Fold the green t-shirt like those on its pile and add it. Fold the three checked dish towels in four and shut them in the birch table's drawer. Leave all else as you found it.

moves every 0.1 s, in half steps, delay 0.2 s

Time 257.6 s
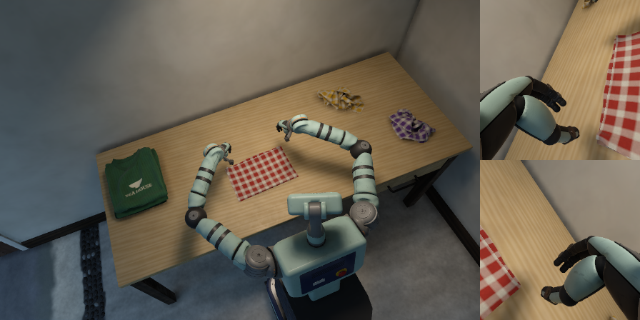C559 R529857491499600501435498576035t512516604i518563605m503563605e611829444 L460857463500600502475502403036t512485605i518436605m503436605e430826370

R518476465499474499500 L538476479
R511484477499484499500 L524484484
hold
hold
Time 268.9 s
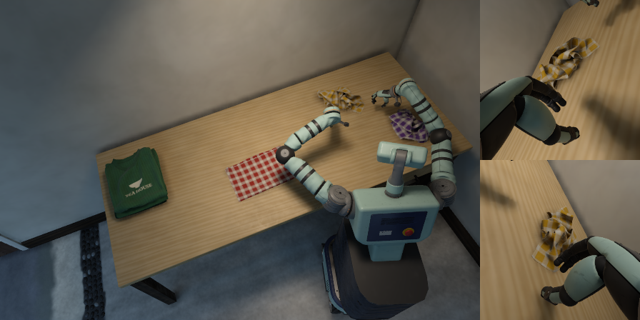C559 R658874543500600500422500562035t512516604i518563605m503563605e716864478 L593874517500600500476500403036t512485605i518436605m503436605e527849454

R463514506500514503500 L490502555501476501500
R459514505501518501500 L491504564503472500500
R460514506501518501500 L493506564503470500500
R463514506501518501500 L495508562503470500500
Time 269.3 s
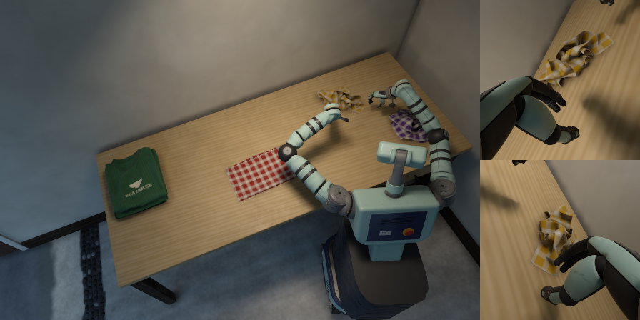C559 R652878545499600500428499569035t512516604i518563605m503563605e712865479 L591876528500600500489500401034t512484605i518437605m503437605e532849458

R466516506501520501500 L496508564503470500500
R468514507501520501500 L499512564503470500500
R470514507500520500500 L502514564501472501500
R473514507500520500500 L505516564501472501500
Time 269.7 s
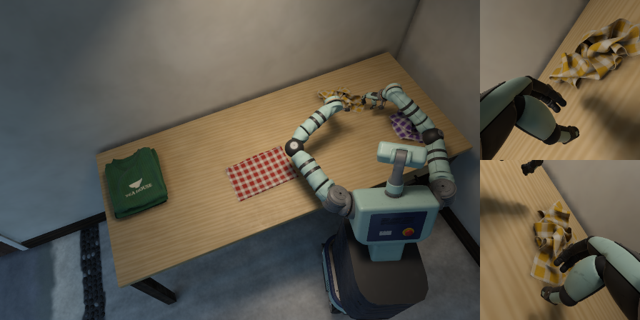C559 R644881547498600501438498579035t512516604i518563605m503563605e707865480 L590878542500600501512501401034t512484605i518437605m503437605e542850465

R476514507501520499500 L505516558503472500500
R486506503 L503510534503482500500
R496500499
hold
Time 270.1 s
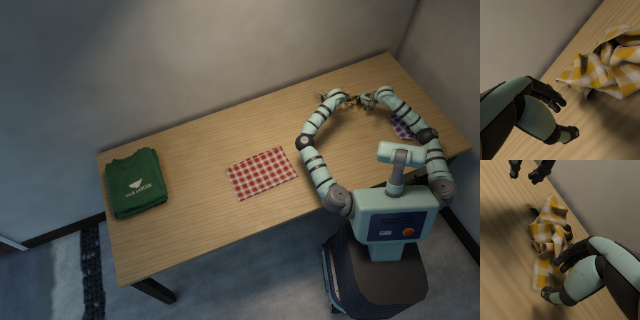C559 R639884549499600501449499586035t512516604i518563605m503563605e701865480 L591882554500600501529501404034t512484605i518437605m503437605e553852471

L500498497501500501500
L501498499
hold
hold
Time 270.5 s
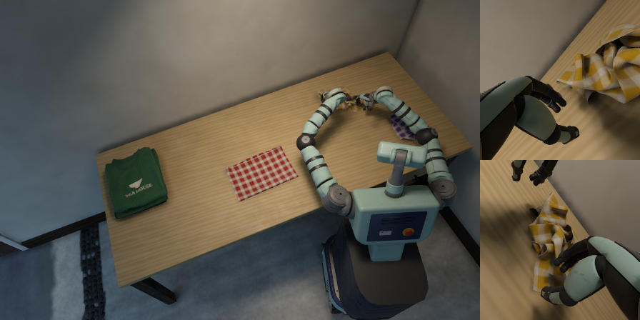C559 R639884549499600501449499586035t512516604i518563605m503563605e701865480 L591882554499600502530502404034t512484605i518437605m503437605e553852471

R501498496
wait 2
R501498499
hold
R500502500500504500500t500504500i500496500m500496500 L499506504500496500500t500498500i500501500m500501500
R500510506500510500500 L493522518500492500500t501491498i500506499m500503499
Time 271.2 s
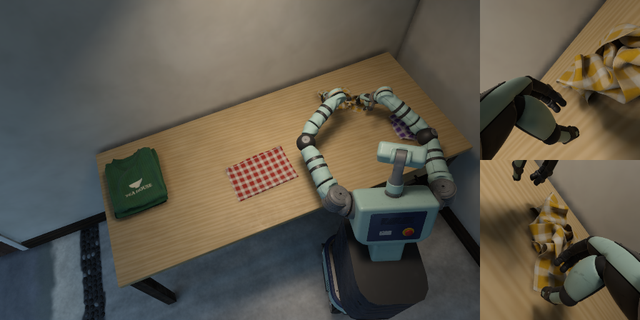C559 R639885549499600501449499586035t512516604i518563605m503563605e701865480 L591882554499600502530502404034t512484605i518437605m503437605e553852471

R500516511500514500500t500502500i500499500m501500500 L490532527500490500500t500498500i500502500m500502500
R500518514500516500500t501511498i499494499m500497499 L495534525500488500500t500493499i500504500m500503500
R500518511501516501500t500501500i500499500m500499500 L499532521t501485496i499509498m500506499
R499520510501514501500t501509498i500494499m500496499 L503530517t500499500i500502500m500501500
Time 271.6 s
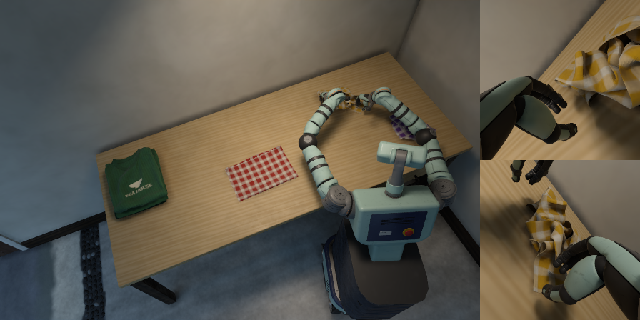C559 R638888552499600501456499590029t513519604i518560605m503561605e699866480 L590887559499600501535501406027t513479604i518441605m503439605e558855474

R499518507500512500500t500496501i500501501m500500501 L507524513501498501500t500506501i500497500
R500514503500510500500i500502501 L513514507i500495501
R501510501500508500500 L516504504
R500506500500506500500 L517500503
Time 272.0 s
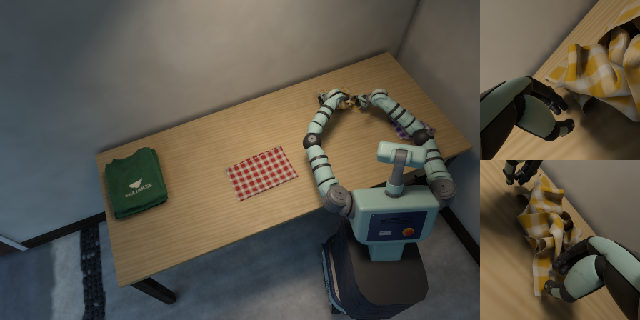C559 R638893554499600501465499594021t513524603i518557605m503558605e697868480 L590894563499600501538501408022t513477604i518443605m503441605e563858475

R501504499 L517500503
R500502497501502499500 L518498504
R501500496 L514496503
R501498496500502500500 L510496499
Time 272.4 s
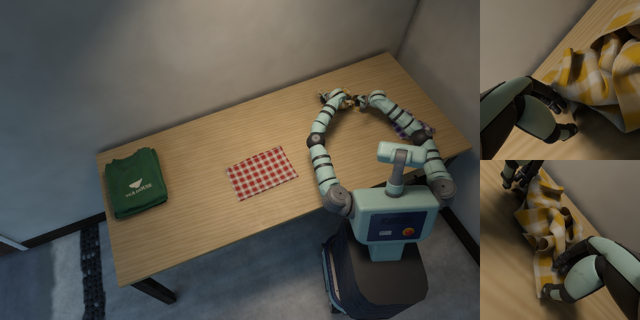C559 R638895555499600501469499595026t513520604i518559605m503559605e696868480 L594895565499600501538501408026t513480604i517441605m503441605e568858476

hold
hold
hold
hold
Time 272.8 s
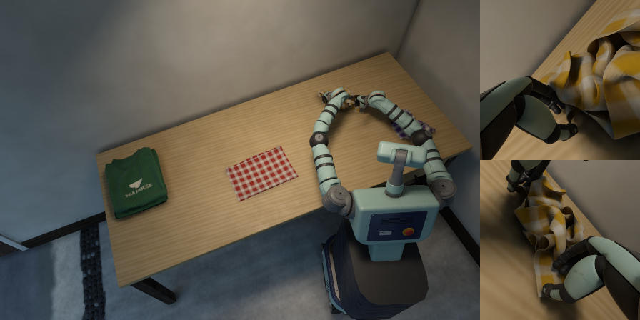C559 R638895555499600501470499595026t513520604i518559605m503559605e696868480 L596895565499600501538502408026t513480604i517441605m503441605e570858476

hold
R500494494 L499498496
hold
L500498494
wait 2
R500500497 L501500496
R500504497501500501500 L501502496501500499500
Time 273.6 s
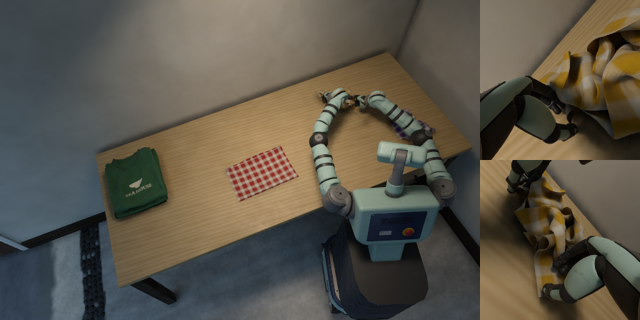C559 R638895555499600501470499595026t513520604i518559605m503559605e696868480 L596895565499600501538502408026t513480604i517441605m503441605e570858476

R500506497 L501504496
R503508497 L501504496
R501508496503500500500 L503504494
R501506496 L503504494
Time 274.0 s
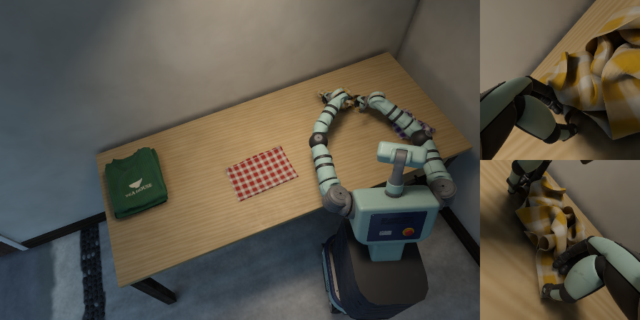C559 R638897555499600502470498595026t513520604i518559605m503559605e697870480 L596897566499600502538502408026t513480604i517441605m503441605e569859476

L500502494
hold
Rt499498501 Li501500500
hold
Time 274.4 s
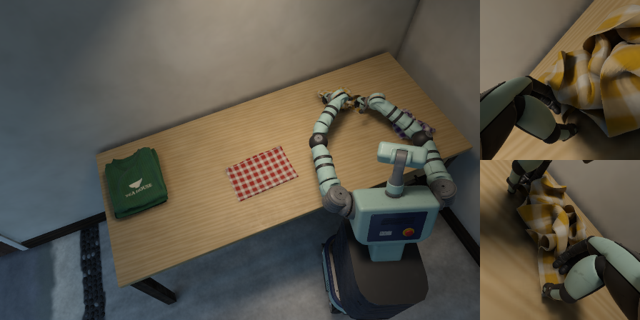C559 R638897555499600503470497595026t513521604i518559605m503559605e697870480 L596897565499600502538502408027t513480604i518441605m503441605e569859476

hold
Rt500501501i500497500m500497500 Lt499498500i500502500m500503500
Rt500504500i500494500m500495500 Lt499496500i500504500m500505500
Rt500505500m500495500 Lm500505500
R500504500t500505500i500494500m500495500 Lt500496500i500504500m500505500
Rt500505500i500494500m500495500 Lt500496500i500504500m500505500
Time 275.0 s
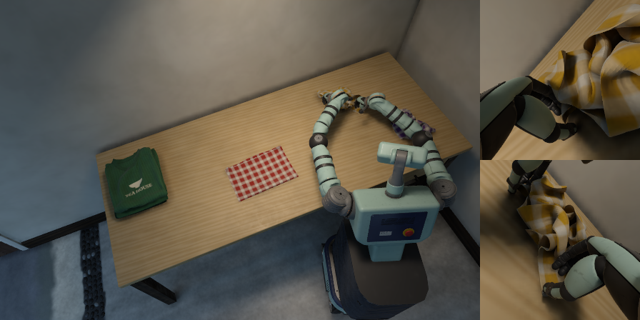C559 R638897554499600503470497595019t513523605i518554606m503555605e697870480 L596897565499600502538502408021t513478604i518443605m503445605e569860476

Rt500505500i500494500m500495500 Li500504500m500505500
Rt500506500i500494500m500495500 Lt500497500i500505500m500505500
Rt500506500i500494500m500495500 Lt500496500i500505500m500505500
Rt501506500i500493500m500494500 Lt500496500i500505500m500505500
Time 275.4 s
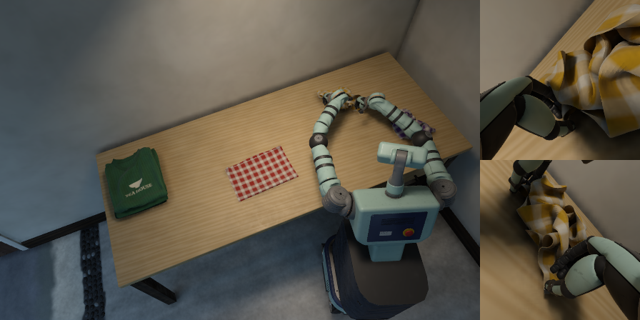C559 R638897555499600503470497595009t512527605i518548606m503549605e697870480 L596897565499600502538502408013t513474604i518446605m503451605e569860476

Rt501506500i500493499m500494500 Lt500496500i500505500m500505500
Rt501507500i500493498m500494500 Lt500496500i500506500m500505500
Rt500507500m500494500 Lt500496500i500506500m500505500
Rt501509497i499495498m500497498 Lt500496500i499506500m500506500
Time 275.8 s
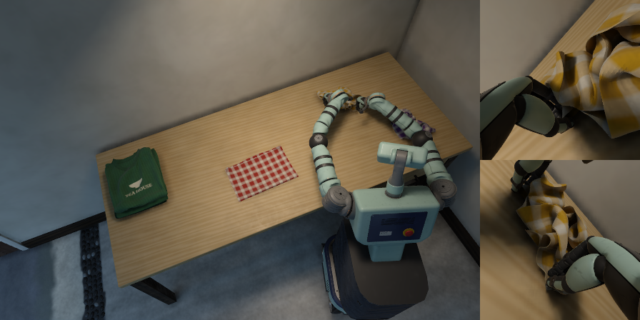C559 R638897555499600503470497595000t512532606i518540605m503542606e697870480 L596897565499600502538502408003t513469604i518451606m503457606e569860476

Rt502523491i497487494m501492496 Lt500496500i499507499
Rt504535484i496481489m502488493 Lt500494500i500508498m500503499
Rt505535482i496479488m502487493 Lt500493500
Rt506530484i496482489 Lt501486495i499510496m501505497
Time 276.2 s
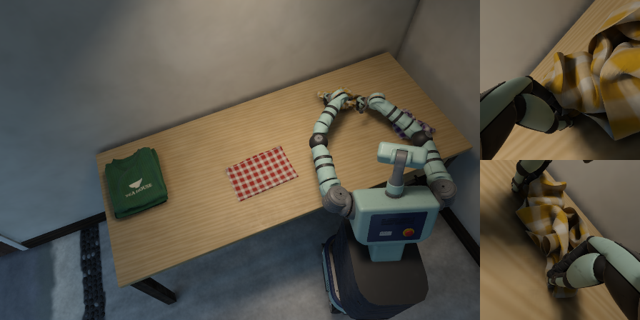C559 R638897555499600503470497595000t511539604i519538604m503538605e697870480 L596897565499600502538502408000t513469606i518457606m503460606e569859476

Lt503474488i497517492m501510494
Lt504464481i495524487m501513492
Rm502491495
hold
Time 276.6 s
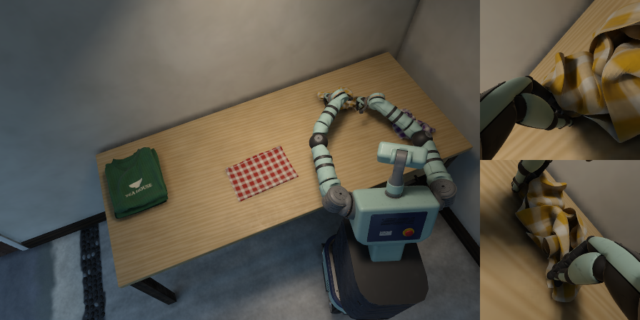C559 R638897555499600503470497595000t511544603i518538604m503536604e697870480 L596897565500600502538502408000t512467606i518459605m504462605e569859476

hold
Ri496481489
hold
hold
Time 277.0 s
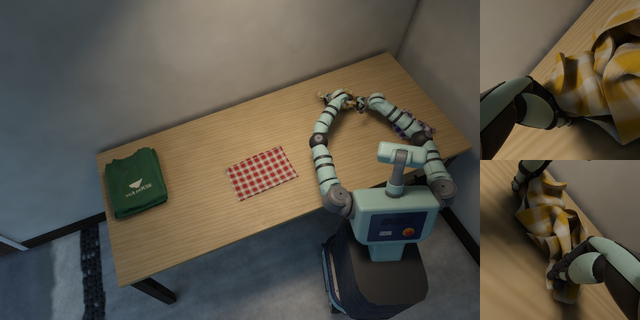C559 R638898555499600503470497595000t510546602i518537603m504532601e697871480 L596897565500600502538502408000t512466605i519459605m504462605e569859476

hold
hold
hold
Rt506522487
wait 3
R500492497 L497496494
R501486496499500499500 L497488492
R501480496 L494482489
R504476496500498500500 L493476484
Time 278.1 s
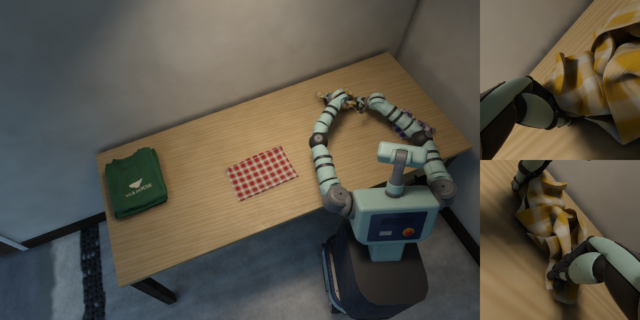C559 R638897555499600502470498595000t510547602i518537604m504532601e697870480 L596897565499600502538502408000t512466605i519459605m504462606e568859476

R506474494 L491474480
R507474493499496501500 L489474477
R507474493t502490503i500505502m499510504 L487474476e479488493
R510474493500496500500 L486476475e479486493
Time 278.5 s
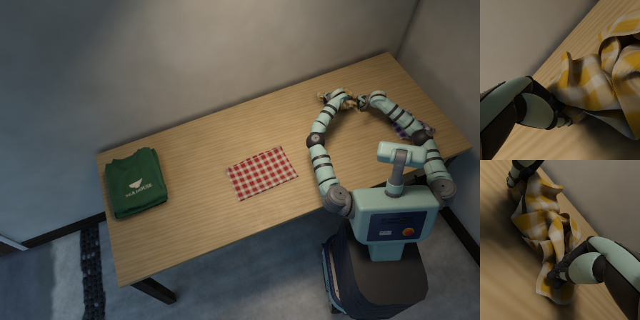C559 R639892554499600502469498595000t510547602i518537603m504532601e698867480 L594892562499600502538502408000t512466605i519459605m504462606e563857475

R507482493 L490482482
Ri500501500
hold
Rt500492502i501501500m498509505
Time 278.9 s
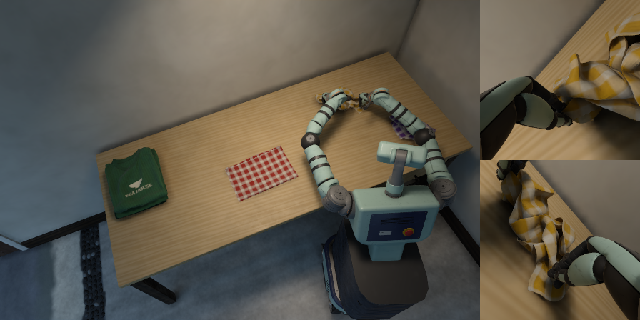C559 R640888554499600502466498594000t511544602i518541605m504533601e699866480 L592888559499600502538502408000t512466605i519459605m504462606e559854474

hold
L501496496
Rt499492502i501502501
Ri502503501m497509506
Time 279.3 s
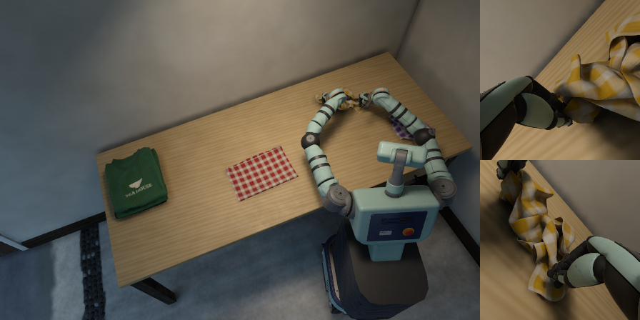C559 R640888554499600502467498594000t511544602i519540605m504532600e699866480 L592888559499600502538502408000t512466605i519459605m504462606e559854474

Rt498492502
Rt498493502
Rt498493501
Rm496509505
Rt497493501i501502501
Rt497494501
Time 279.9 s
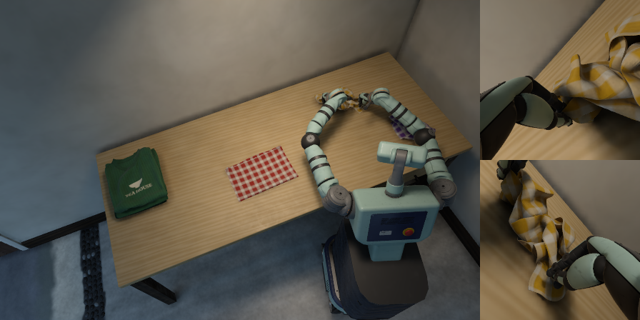C559 R640889554499600502467498594000t512543601i520540605m504532601e699866480 L592889559499600502538502408000t512466605i519459605m504462606e559854474

Rt497495501i502502500m496509505
Rt497496501i502502501
Ri502502501
R501496499500492500500t496492502i502504502m495510506
R501496501500478500500t496482503i501512502m495518506
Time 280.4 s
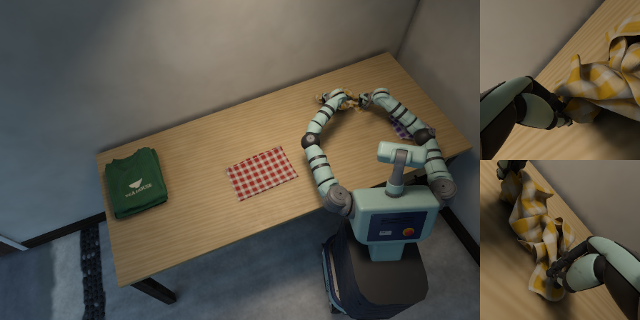C559 R640889554499600502467498594000t512543600i521541605m504532601e699866480 L592889559499600502538502408000t512466605i519459605m504462606e559854474

R501496501500470500500t496471503i500522503m495528506
R503496500500470500500t496471502i500522502m497528505
R503496500501470501500t499482500m500516500
R503496500501468501500t501492500i499509499m502507498
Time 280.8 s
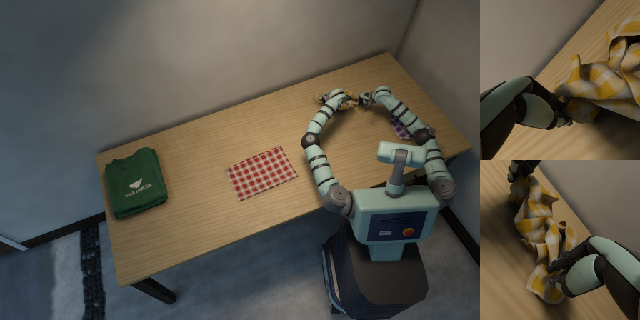C559 R640888555499600501451498587017t509524603i522553608m499553607e699866480 L592889559499600502538502408000t512466605i519459605m504462606e559855474

R501496501500468500500t502498501i499507499
R501498501501468499500i499507498m502501499
R501500501501468499500t501501501i499506498
R503504503500470500500t501501501i498504498m501500500
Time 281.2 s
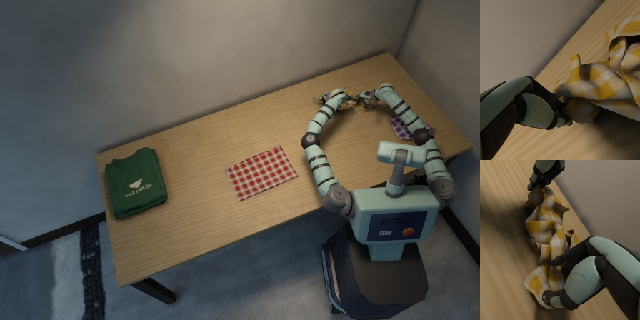C559 R640888556499600501430498571039t510513603i521564609m501564606e696866480 L592889559499600502538502408000t512466605i519459605m504462606e559854474

R501508501500470500500i499499498m501500500
R501512499500470500500t501500500i499498499
R501516496500478500500t501500500
R501520493t502500500i499499499
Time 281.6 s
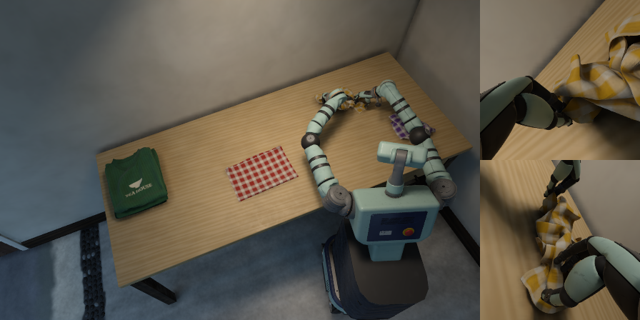C559 R640890557498600501417498555039t511514604i519566606m502565606e689862480 L592889559499600502538502408000t512466605i519459605m504462606e559855474

R503514491
Rm501500500
R503498491
hold
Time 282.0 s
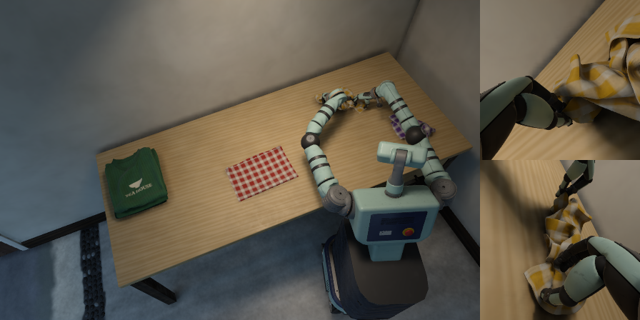C559 R640894558498600501413498549038t513513604i518564605m503565606e687862480 L592889559499600502538502408000t512466605i519459605m504462606e559855474

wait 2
R503502491
R501506490
R501508490
R501508490
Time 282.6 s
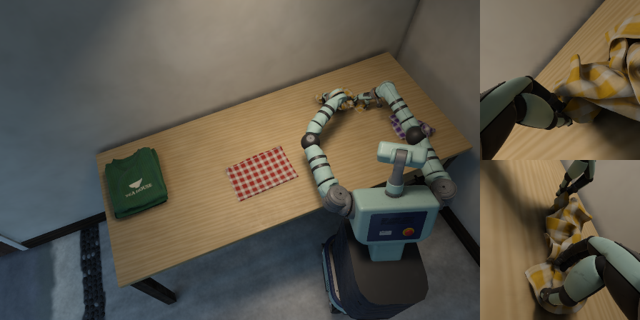C559 R640895558498600501413498549038t513513604i518564605m504565606e688863480 L592889559499600502538502408000t512466605i519459605m504462606e559855474

R501508490
R503508491
hold
R503506491
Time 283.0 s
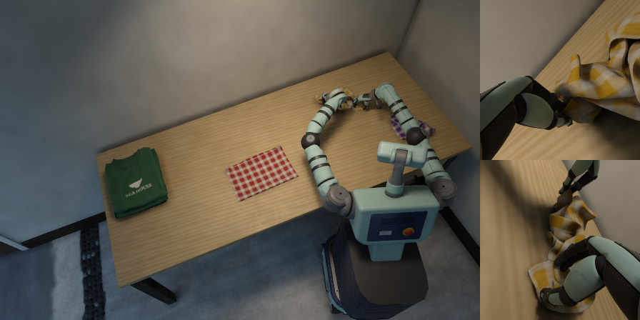C559 R640897557498600501413498549038t513513604i518564605m504564605e689865480 L592888559499600502538502408000t512466605i519459605m504462606e559854474

Ri500500501
R504506493
Rt500502500i500498500m500497500
Rt500505500i500495500m500495500
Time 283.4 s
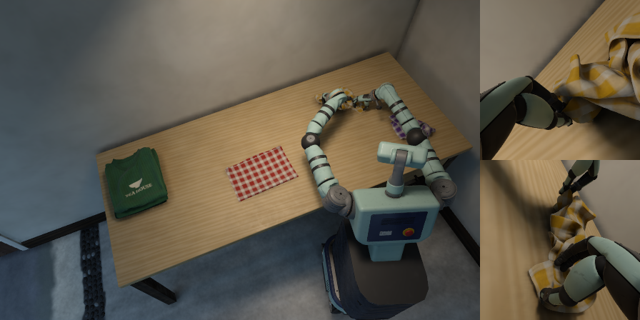C559 R640897557497600501413497549038t513513604i518564605m504565605e689866480 L592889559499600502538502408000t512466605i519459605m504462606e559855474

hold
Rt500504500i500495500m500495500
Rt500503500i500494500m500495500
Rt500503500i500494500m500495500
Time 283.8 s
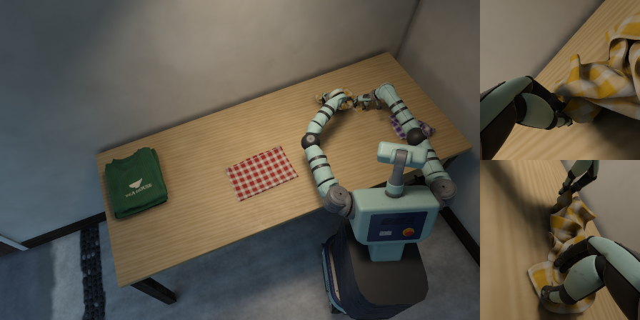C559 R640897557497600501413497549031t513518604i517561605m503561605e689866480 L592889559499600502538502408000t512466605i519459605m504462606e559855474

Rt500503500i500494500m500495500
Rt500503500i500494500m500495500
Rt500503500i500494500m500495500
Rt500503500i500494500m500495500
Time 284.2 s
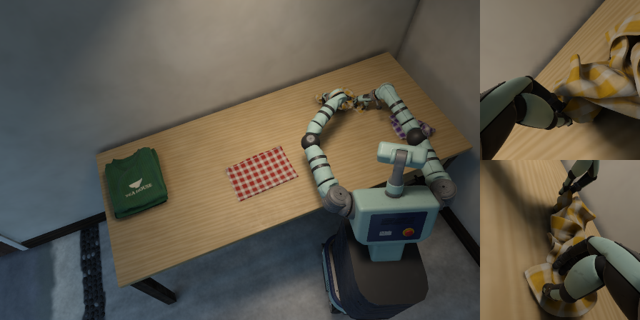C559 R640897557497600501413497549023t513521604i517556606m503556605e689866480 L592889559499600502538502408000t512466605i519459605m504462606e559855474

Rt500504501i500493500m500495500
Ri500493500m500495500
Rt500504500i500499499m500494500
Rt499507500m500494500
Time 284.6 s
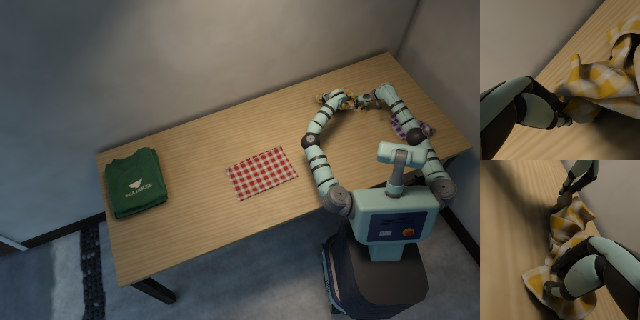C559 R640897557497600501413497549014t513525605i517551606m503551606e689866480 L592889559499600502538502408000t512466605i519459605m504462606e559855474

Rt499507499m500494499
Rt500506500m500496500
Rt500507500m501500500
Rt500506500i500502501m500501500
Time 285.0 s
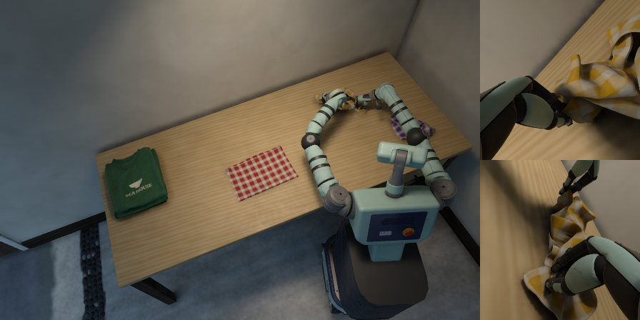C559 R640897557498600501413497549005t513530605i517550605m503545605e689866480 L592889559499600502538502408000t512466605i519459605m504462606e559855474

Rt500508499
Rt500508499i500501500
Rt501515494i500493498m500495498
Rt502524488i500486495m501491497
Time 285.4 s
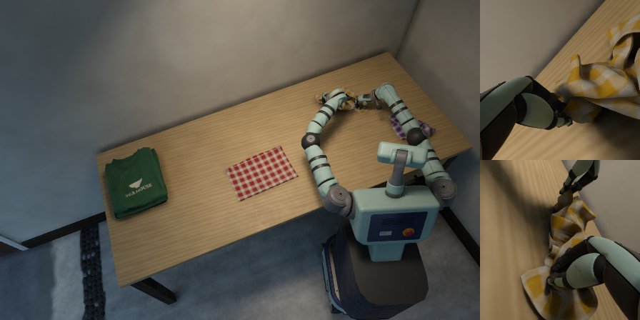C559 R640897557498600501413498549001t513535606i517551605m503547605e689866480 L592888558499600502538502408000t512466605i519459605m504462606e559855474

Rt503532483i499481492m501488495
Rt503526485
hold
hold
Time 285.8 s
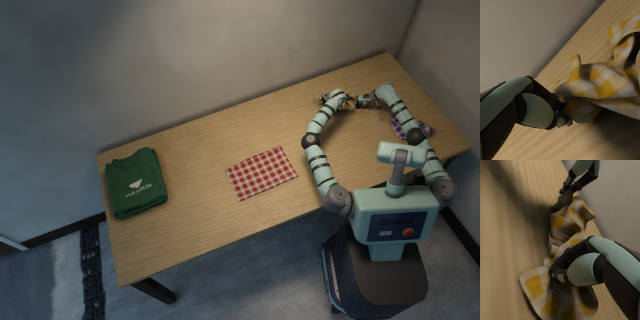C559 R640897557498600501413498549000t512545602i519546604m504542604e689866480 L592889559499600502538502408000t512466605i519459605m504462606e559855474

hold
Rt504522487
hold
hold
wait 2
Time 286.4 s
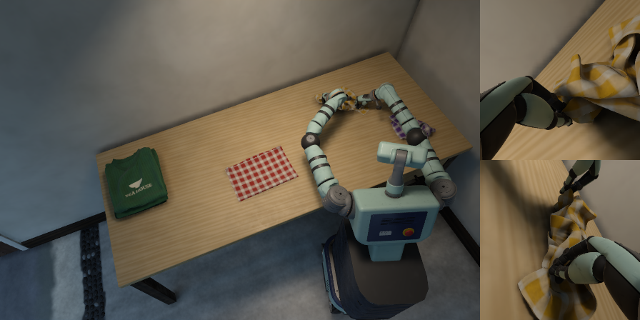C559 R640897557498600501413498549000t512550600i519543603m504541603e689866480 L592888559499600502538502408000t512466605i519459605m504462606e559855474

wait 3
Ri497488494
hold
Rt504517489
hold
Rt503514491i497491496
Rt503513491
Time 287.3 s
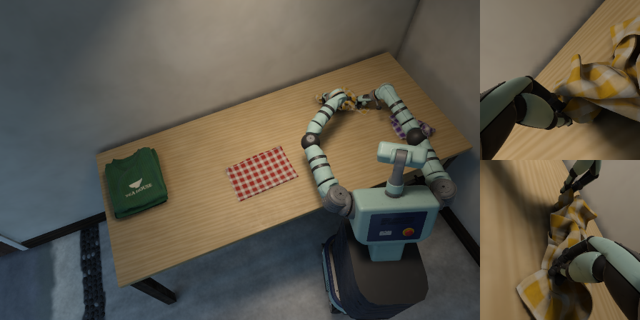C559 R640898557498600501413498549000t513554599i520541602m504537602e689866480 L592889559499600502538502408000t512466605i519459605m504462606e559855474

hold
R503500494
R503494494 L499496496
R504486493500502500500t503512492 L499492493
R504476490500506500500 L497488489
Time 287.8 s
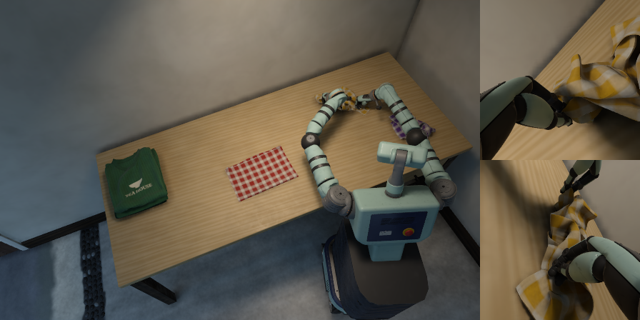C559 R640897557498600501413498549000t513555598i520541602m504537601e689865480 L592888559499600502538502408000t512466605i519459605m504462606e559854474

R503468489500508500500 L493484484
R504462487501510501500 L491478480
R506456486501512501500 L493474476
R506450483500512500500 L490468470
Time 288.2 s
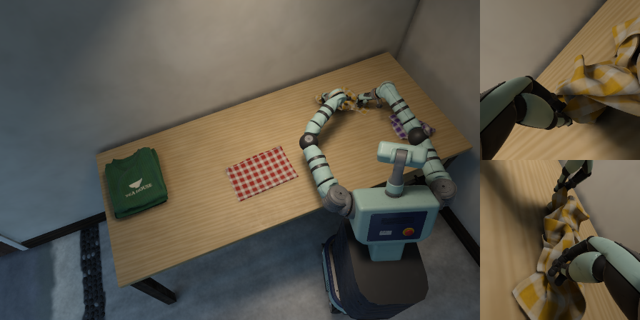C559 R641891556498600501416498554000t513555598i520541602m504537601e692865480 L590886556499600502538502408000t512466605i519459605m504462606e556853472

R507450482500512500500t503510492 L488466469
R506466486 L493476479
Rt503507494i497493497m500498500
Rt501500500i498498499m500501501
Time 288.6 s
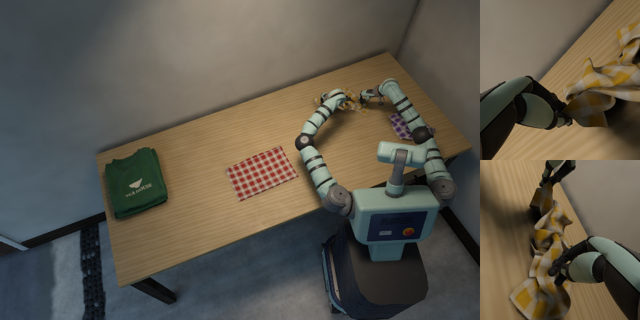C559 R642882553498600502421498561000t513555598i519540602m504537601e696863480 L588880551499600502538502408000t512466605i519459605m504462606e551850470

R500500497t500493504i499503500m499504502
Rt500486507i501507501m499507503
Rt500487506i501507501
Rt499487505m499507503
